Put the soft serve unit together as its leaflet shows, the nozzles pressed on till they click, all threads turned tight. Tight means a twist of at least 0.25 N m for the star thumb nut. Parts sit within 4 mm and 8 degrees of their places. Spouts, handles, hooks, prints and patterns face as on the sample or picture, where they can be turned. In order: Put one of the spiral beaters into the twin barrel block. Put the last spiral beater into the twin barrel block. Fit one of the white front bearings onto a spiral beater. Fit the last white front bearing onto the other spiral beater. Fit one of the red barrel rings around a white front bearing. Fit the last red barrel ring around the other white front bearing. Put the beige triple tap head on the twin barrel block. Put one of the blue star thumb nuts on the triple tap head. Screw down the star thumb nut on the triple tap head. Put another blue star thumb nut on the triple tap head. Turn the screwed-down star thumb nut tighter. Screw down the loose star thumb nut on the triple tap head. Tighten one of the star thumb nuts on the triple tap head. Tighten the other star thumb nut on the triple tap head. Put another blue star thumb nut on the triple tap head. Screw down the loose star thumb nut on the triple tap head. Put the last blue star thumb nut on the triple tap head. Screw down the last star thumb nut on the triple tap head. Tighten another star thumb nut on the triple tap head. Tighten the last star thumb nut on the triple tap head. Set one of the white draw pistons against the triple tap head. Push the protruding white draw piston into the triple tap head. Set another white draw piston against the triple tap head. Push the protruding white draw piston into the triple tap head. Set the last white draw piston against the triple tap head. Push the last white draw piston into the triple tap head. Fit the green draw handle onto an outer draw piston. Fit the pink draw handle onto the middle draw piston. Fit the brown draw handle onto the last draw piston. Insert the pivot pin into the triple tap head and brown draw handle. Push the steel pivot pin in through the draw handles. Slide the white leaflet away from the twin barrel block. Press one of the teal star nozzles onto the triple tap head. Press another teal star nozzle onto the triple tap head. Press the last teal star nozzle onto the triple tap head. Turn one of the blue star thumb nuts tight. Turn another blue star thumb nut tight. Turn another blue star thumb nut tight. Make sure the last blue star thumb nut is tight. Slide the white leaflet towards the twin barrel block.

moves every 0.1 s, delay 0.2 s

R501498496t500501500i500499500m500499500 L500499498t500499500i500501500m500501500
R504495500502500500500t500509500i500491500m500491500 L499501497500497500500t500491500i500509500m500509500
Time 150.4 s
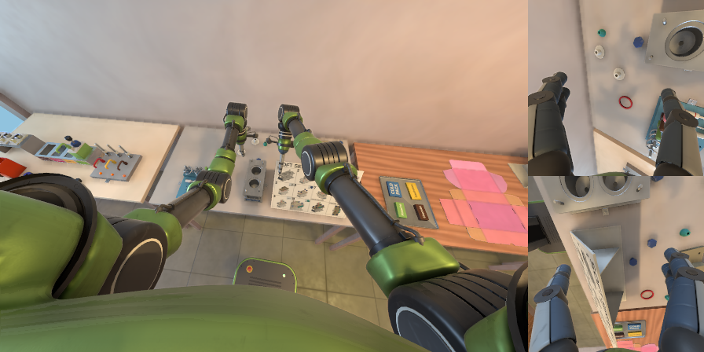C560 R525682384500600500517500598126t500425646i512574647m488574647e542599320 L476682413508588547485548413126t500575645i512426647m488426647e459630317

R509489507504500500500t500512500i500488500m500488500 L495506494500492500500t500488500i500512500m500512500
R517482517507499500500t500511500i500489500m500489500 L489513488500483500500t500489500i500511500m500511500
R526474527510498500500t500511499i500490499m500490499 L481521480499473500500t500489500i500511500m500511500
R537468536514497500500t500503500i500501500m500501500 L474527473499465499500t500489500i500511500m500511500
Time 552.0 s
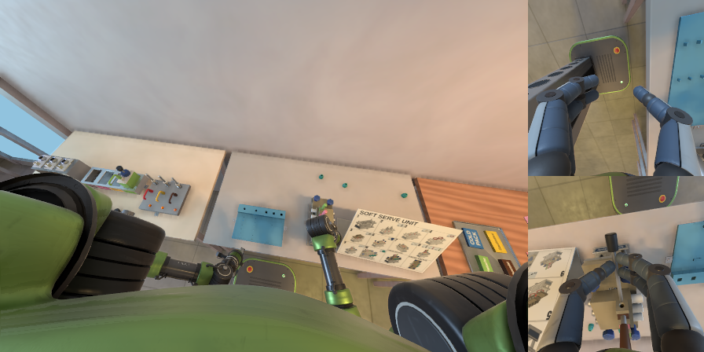C559 R568716287500600498402500522000t500491645i512508647m488509646e560650207 L469735269500600500542500591048t500534646i512468647m488468646e390634267

R503500513
R503500516
R503500517
R504500518
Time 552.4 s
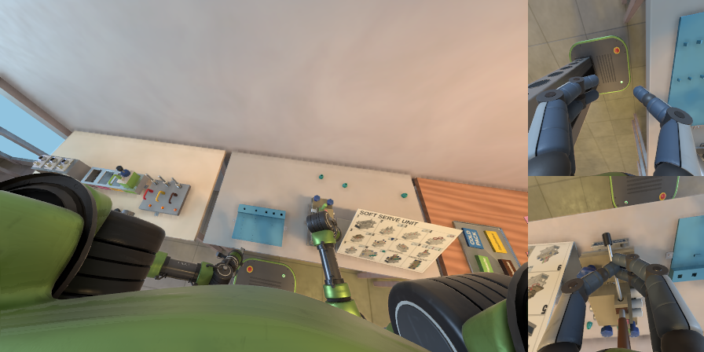C559 R569716291500600498402500521000t500496643i512503645m488504644e559651210 L469735269500600500542500591048t500534646i512468647m488468646e390634267

R503499513
hold
hold
Rm500496499
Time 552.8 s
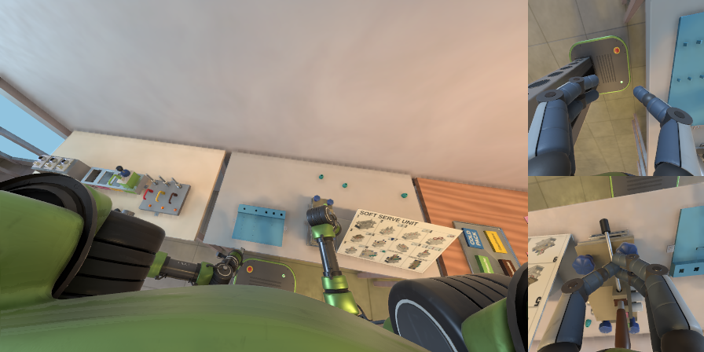C559 R570716296500600497402500521000t500496643i512503645m488504644e558653215 L469735269500600500542500591048t500534646i512468647m488468646e390634267

Rt500501500i500499499m500500501
Rt500498501i500501500m500502501
Rt500493502i500507501m500507501
Rt500488502i500511501m500511501
Rt500488501i500512501m500511501
Rt500492501
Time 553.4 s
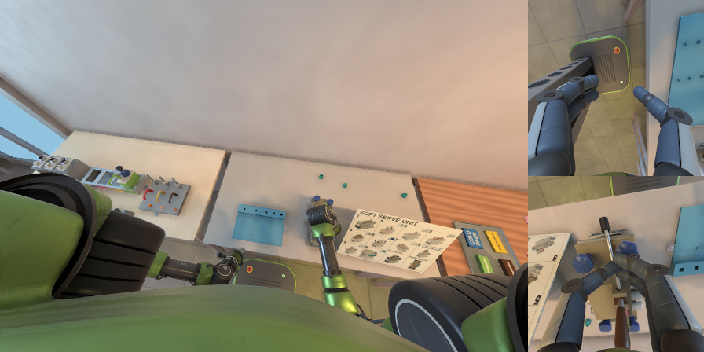C559 R570715297500600498402500521000t500494644i512505645m488506645e558653216 L469735269500600500542500591048t500534646i512468647m488468646e390634267

hold
hold
Rt500499500
hold
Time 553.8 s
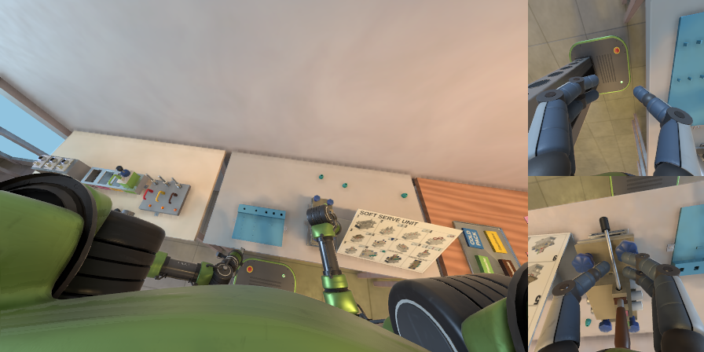C559 R570715297500600498402500521017t500483645i512517646m488517646e558653216 L469735269500600500542500591048t500534646i512468647m488468646e390634267

hold
R500499495502499500500t500495500i500505500m500505500
R500498490505498499500
R500497480511497499500
R499495472515496498500
R499495466519494498500
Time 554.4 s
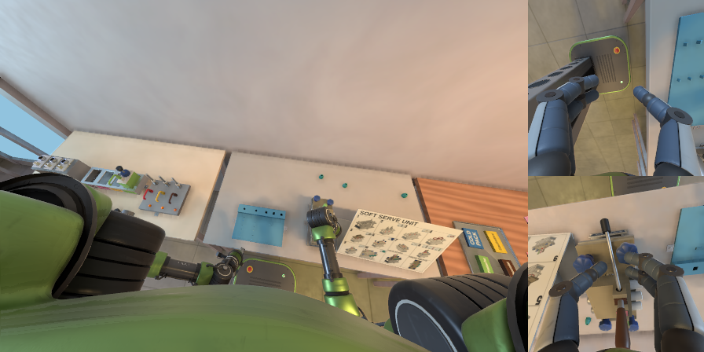C560 R570715295500600500402500520025t500478645i512521646m488521646e558652214 L469735269500600500542500591048t500534646i512468647m488468646e390634267

R499497465521494498500
R501505470522493498500
R502515477522493498500
R503524484521494498500
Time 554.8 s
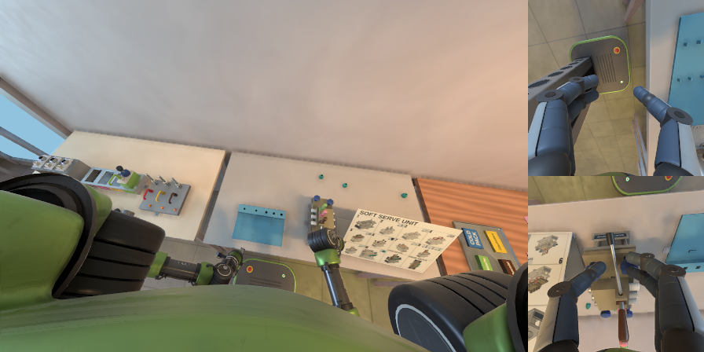C559 R569714286502598521401499514028t500477645i512522646m488522646e562646196 L469735269500600500542500591048t500534646i512468647m488468646e390634267

R503528489519494498500
R502525492515495499500
R501519495511496499500
R500511497
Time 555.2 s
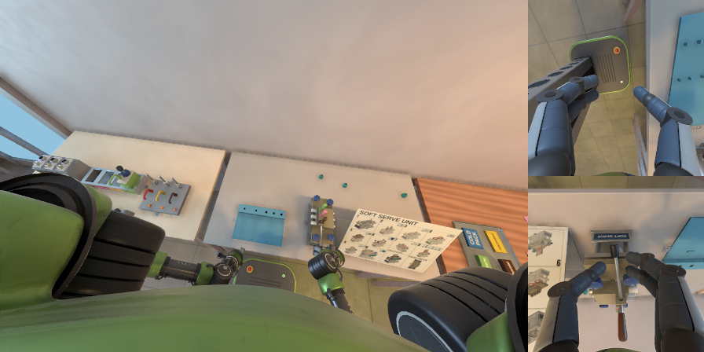C559 R570721281503591542400500507028t500477645i512522646m488522646e570637183 L469735269500600500542500591048t500534646i512468647m488468646e390634268

R501506498504499500500
hold
hold
R500501500500500500500
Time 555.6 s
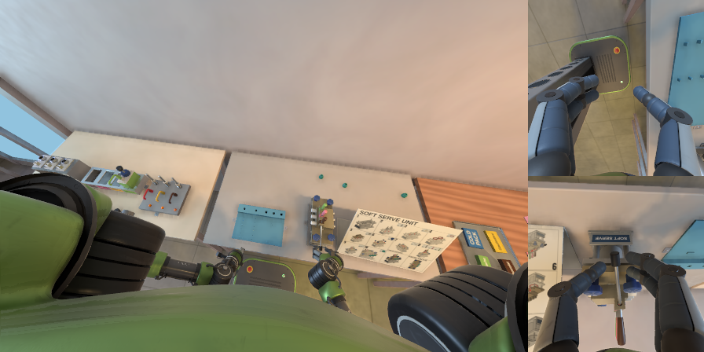C559 R570725280502587549400500505028t500477645i512522646m488522646e573635181 L469735269500600500542500591048t500534646i512468647m488468646e390634268

hold
hold
hold
hold
R500502501t500502500i500499500m500498500
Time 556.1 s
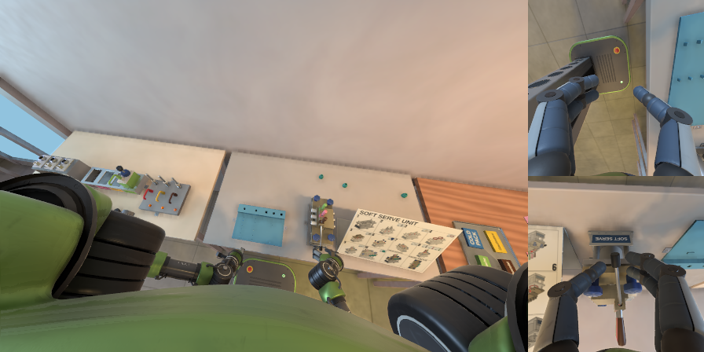C559 R570725280502587550400500505028t500477645i512522646m488522646e573635181 L469735269500600500542500591048t500534646i512468647m488468646e390634267

R500505503t500508497i500494498m500494498
R500508505t500504499i500498499m500498499
R501509506t500509497i500493498m500493498
R501509506t500497501i500501501m500502501
R501508504
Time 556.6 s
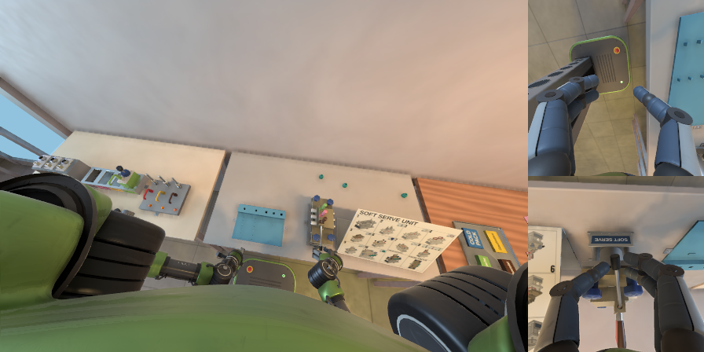C559 R570727281502587549400500505019t500482644i512519645m488518645e573636182 L469735269500600500542500591048t500534646i512468647m488468646e390634268

R500506503t500494502
Ri500502501
hold
hold
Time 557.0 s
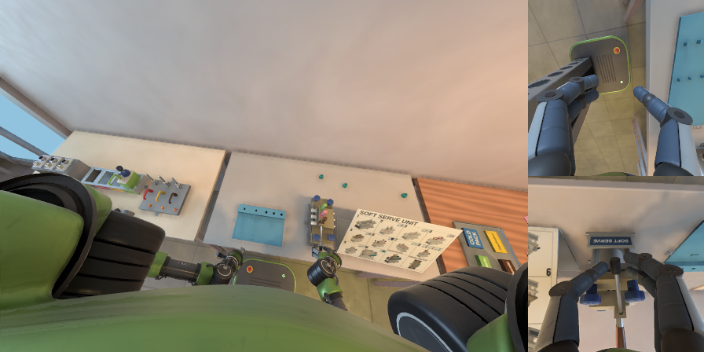C559 R571729283502587550400500505023t500480645i512519646m488520646e570638184 L469735269500600500542500591048t500534646i512468647m488468646e390634267

hold
Rt500504500i500495500m500496500
hold
Rt500504500i500495500m500496500
Rt500504500i500495500m500496500
Rt500504500i500495500m500496500
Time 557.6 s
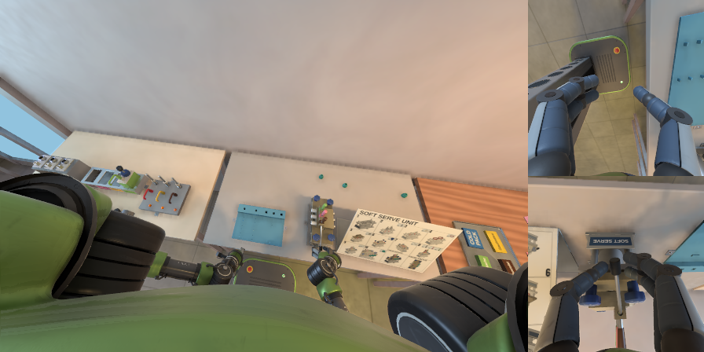C559 R570729283502587549400500505019t500481645i512517647m488518646e570638184 L469735269500600500542500591048t500534646i512468647m488468646e390634267

Rt500504500i500495500m500496500
Rt500499500i500499499m500496500
Rt500499500i500500499m500498500
Rt500506498i500494498m500497499
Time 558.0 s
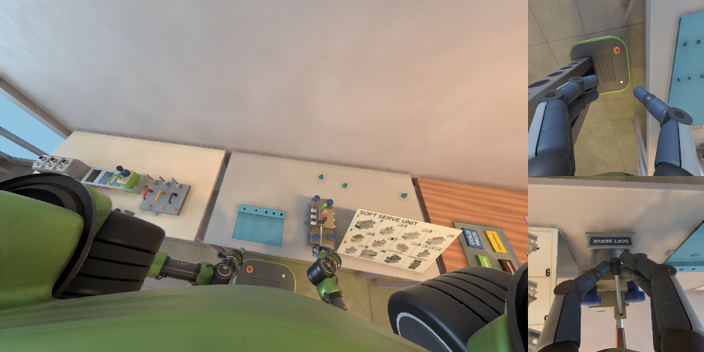C559 R570729283502587550400500505012t500485646i512513647m488514646e570638184 L469735269500600500542500591048t500534646i512468647m488468646e390634267

Rt500512495i500491497m500494497
Rt500516493i500488495m500491496
Rt500514494
Ri500488495m500490496
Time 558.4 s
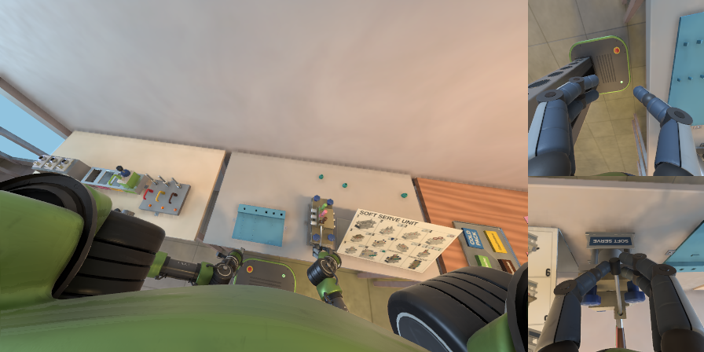C559 R570729283502587549400500505010t500485645i512512647m488513646e570638184 L469735269500600500542500591048t500534646i512468647m488468646e390634267

hold
hold
hold
hold
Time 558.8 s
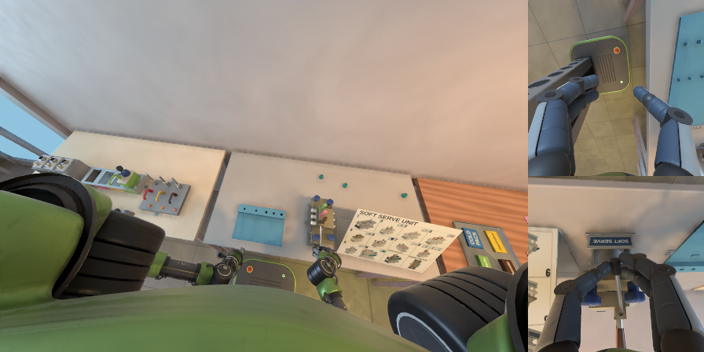C559 R570730283502587549400500505009t500486644i512512646m488513646e570638184 L469735269500600500542500591048t500534646i512468647m488468646e390634267

hold
hold
hold
hold
